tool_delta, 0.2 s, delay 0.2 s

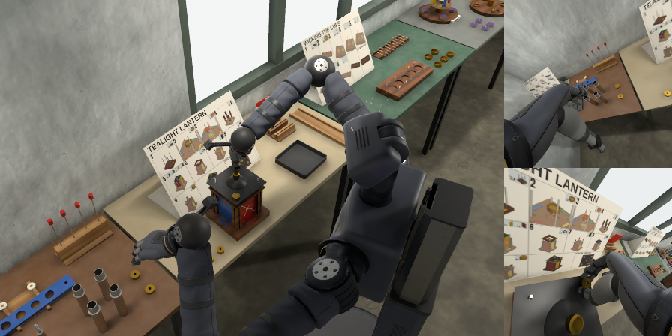R -54 1100 1139, 0 100 -1, -12 1 99, 16, tips 17 30 125, 24 60 125, 6 61 125, -10 42 56, -22 41 51. L -205 940 639, 0 100 0, 90 0 -44, 96, tips 15 12 123, 21 -106 124, 4 -106 125, -13 -107 122, -28 -104 102. Base. Camera 1287, 0 70 71, 100 0 0

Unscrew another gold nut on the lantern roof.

R499500500500500398485t497517495i498492498m500493497r500502499l500500500 L501500500500500500500 B500500500
